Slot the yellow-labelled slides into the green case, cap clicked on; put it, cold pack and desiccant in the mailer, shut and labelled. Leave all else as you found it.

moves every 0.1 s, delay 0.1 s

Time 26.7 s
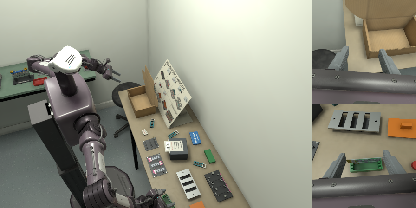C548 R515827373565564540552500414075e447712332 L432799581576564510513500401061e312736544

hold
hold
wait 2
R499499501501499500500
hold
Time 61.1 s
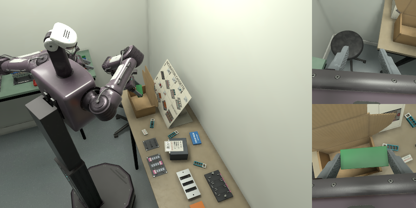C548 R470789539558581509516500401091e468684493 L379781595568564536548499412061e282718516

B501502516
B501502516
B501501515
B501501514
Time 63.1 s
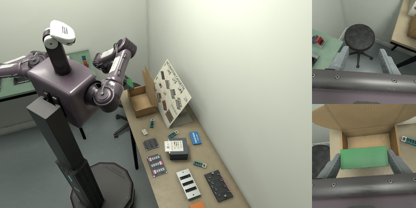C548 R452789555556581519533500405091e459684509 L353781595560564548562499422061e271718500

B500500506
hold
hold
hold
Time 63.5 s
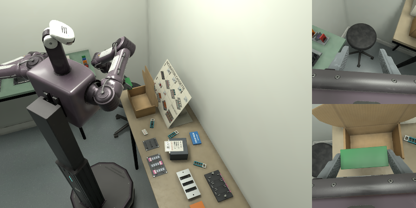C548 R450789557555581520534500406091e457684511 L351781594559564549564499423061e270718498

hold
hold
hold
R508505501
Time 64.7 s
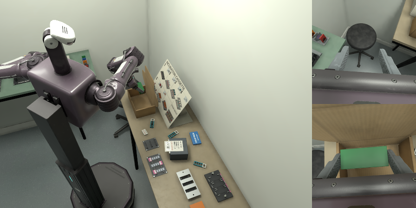C548 R471808564555581519534500406091e468701510 L351781594559564549564500423061e270718498

R512537503e506541494
R505539500e500542494
R501537499e496539493
R499530499e495533493
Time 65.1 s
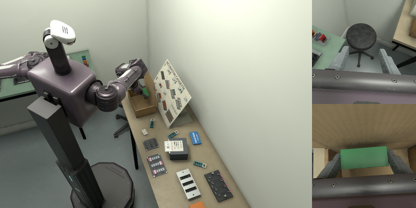C548 R478824566555581519533499406091e472718507 L351781594559564549564500423061e270718498

R500523498e495525494
R500517498
R500512498501500500511
R500506499
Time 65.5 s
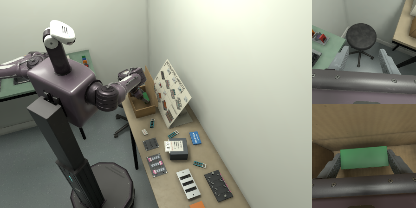C548 R478836566555581519533500406091e470730505 L351781594559564549564499423061e270718498

hold
hold
hold
hold
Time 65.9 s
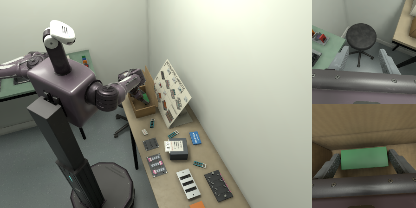C548 R478838566556581520533500406102e469731505 L351781594559564549564499423061e270718498

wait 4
R501499498
hold
hold
hold
R500487498
R500475498
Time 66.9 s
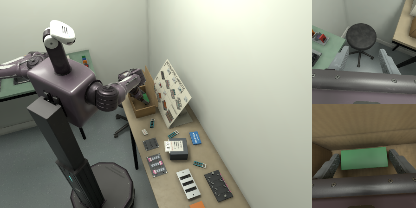C548 R478837566556581520533500406102e469731505 L351781594559564549564499423061e270718498

R501465498
R500460498
R501456498
R501458494499499500496
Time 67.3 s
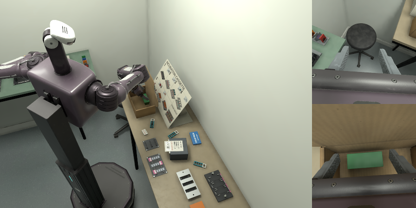C548 R478823566555581520533501406102e476722505 L351781594559564549564499423061e270718498

R502466480498495501500
R503476464497491502491e532475482
R505485453496488503500
R506491449495486503495
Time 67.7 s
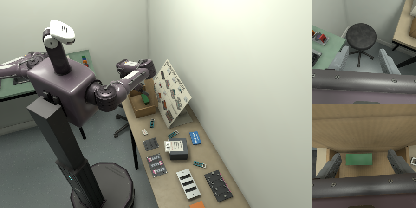C548 R478808558553582522541499409092e487711500 L351781594559564549564499423061e270718498

R506493448495486503500
R506494448494486502496
R509494449494485502500
R513496450494485503497e530487447
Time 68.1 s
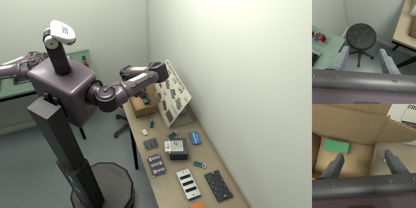C548 R481805536544586526559494420083e502704484 L351780594559564549564500423061e270718498

R520498452495485504500e530488435
R526500454495484504500e525490423
R531502460494484503500e515496418
R534504466494484503500e505509415
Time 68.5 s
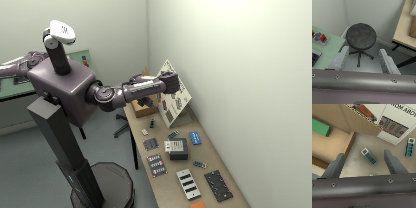C548 R489804515533590528577492436080e514698455 L351781594559564549564499423061e270718498

R539507472495484503500e497518419
R543508475495485503500e491519432
R546508477495485503500e487514450
R547509479495485503500
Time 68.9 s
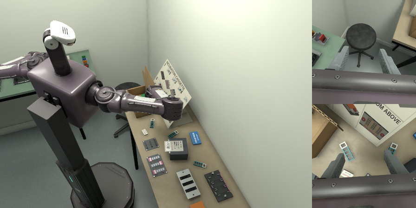C548 R505806502522594528590492456080e514704421 L351780594559564549564500423061e270718498

R547510480495486502500
R546509481496486502500
R546509480496486502500
R546509480495486502500
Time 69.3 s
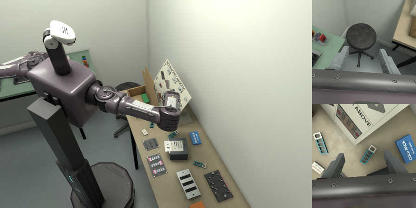C548 R523810495513596525597493475080e510706412 L351780594559564549564500423061e270717498

R546509480495486502500
R546509481495486503500
R545510480495486503500
R544512481496486502500
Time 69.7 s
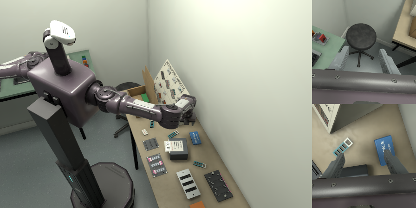C548 R547815485503598519600497499080e512707417 L351780594559564549564500423061e270717498

R535521484496489501500
R523530490497493500500
R511529494499497500500
R503521497
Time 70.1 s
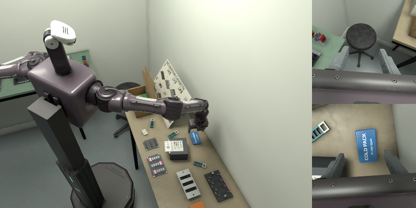C548 R562825479497599514599501516080e515711431 L351780594559564549564500423061e270717498

R499511498
R498503499
hold
hold
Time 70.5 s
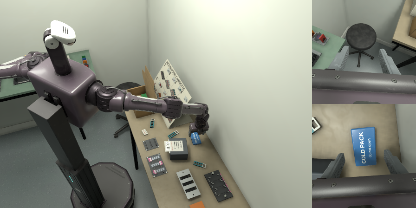C548 R563831478497599514599501517080e515714435 L351780594559564549564500423061e270717498

hold
hold
R499499500
R498499500
hold
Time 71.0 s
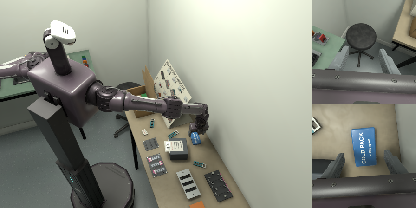C548 R563831478497599514599500516080e515714435 L351780594559564549564500423061e270717498

hold
hold
R500507501500499500496
R501515502500499499493
R500521502
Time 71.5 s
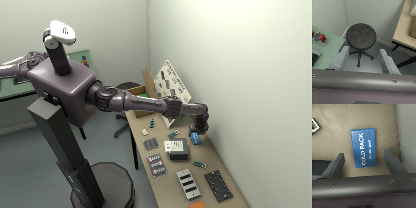C548 R563833479497599514598500517080e515715436 L351780594559564549564500423061e270717498

R499522501
R499518500500499500493
R499512499500499500493
R499506498
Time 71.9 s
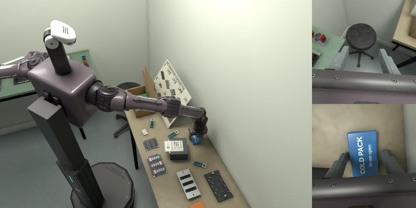C548 R563842479497599513598500518066e514721441 L351780594559564549564500423061e270717498

hold
hold
R499498499500501500493
hold
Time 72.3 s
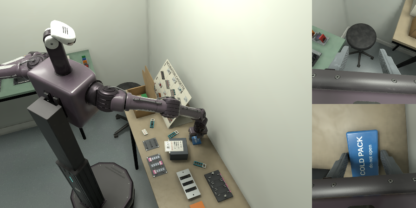C548 R563843479497599514598500518061e514723442 L351780594559564549564500423061e270717498

R499499500500500500493
hold
hold
hold
R499488499500500499493
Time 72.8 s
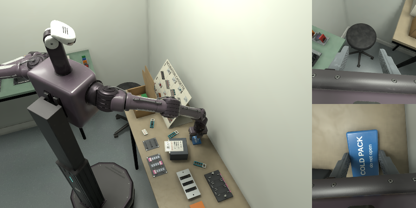C548 R563843479497599513598500518058e514723442 L351780594559564549564500423061e270717498

R499475499500500499504
R499463499
R496457499
R487457499
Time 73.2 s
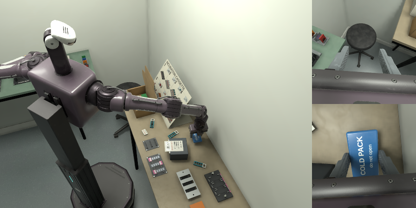C548 R563834479498599513598499518058e515716436 L351780594559564549564500423061e270717498

R475461499500499501500
R462471498500498501500
R453481497500498500500
R448486497500498500500
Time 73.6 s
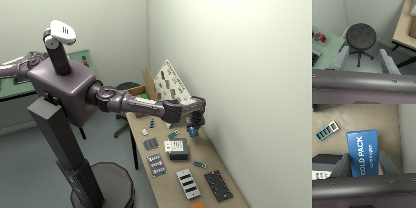C548 R553818479498599513598500519058e514707421 L351780594559564549564500423061e270717498

R447488497500498501500
R447489498500498501500
R447489499500498500500
R447489501500498500500
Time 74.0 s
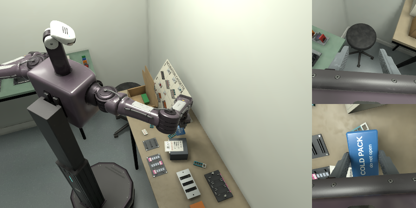C548 R530812478498599513598499522058e509707408 L351780594559564549564500423061e270717498

R447490504500497501500
R448492510
R449494516500498500500
R452495522500498500500
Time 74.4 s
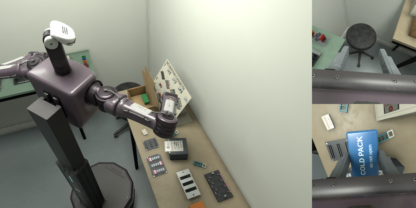C548 R508808480497599513597500525058e507707405 L351780594559564549564500423061e270717498

R455496528500498501500
R459499533500498501500e517500549
R464501538500498500500e516499558
R469502542501498500500e510500561
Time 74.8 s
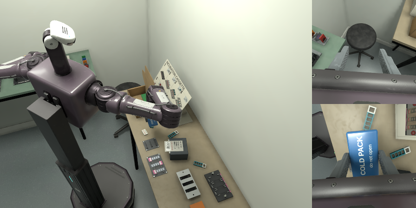C548 R488807492496599513596500528058e513707420 L351780594559564549564500423061e270717499

R472503544501498500500
R475504545
R478504546500499500500
R478504547500498500500
